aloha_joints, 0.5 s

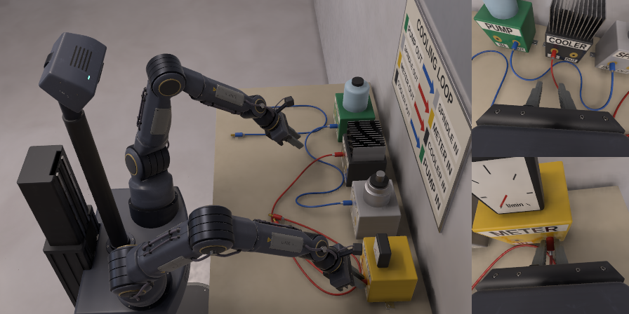R joints -7 44 -4 89 -64 18 -124, 665 -178 58, 63 0 -78, -1 -100 0, 15. L joints -48 28 -69 113 -129 -14 -52, 534 300 136, 64 9 -76, 13 -99 0, 32. Torso joints 487. Base. Camera 405 -969 1386, -4 69 -72, 100 -1 -6
[-0.840, 0.497, -1.197, 1.975, -2.244, -0.244, -0.912, 0.29, -0.123, 0.765, -0.064, 1.547, -1.118, 0.321, -2.173, 0.14, 0.487, 0.000, 0.000, 0.000]

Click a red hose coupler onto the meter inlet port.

[-0.839, 0.497, -1.197, 1.976, -2.244, -0.244, -0.912, 0.29, -0.140, 0.720, -0.072, 1.596, -1.125, 0.324, -2.158, 0.29, 0.487, 0.000, 0.000, 0.000]
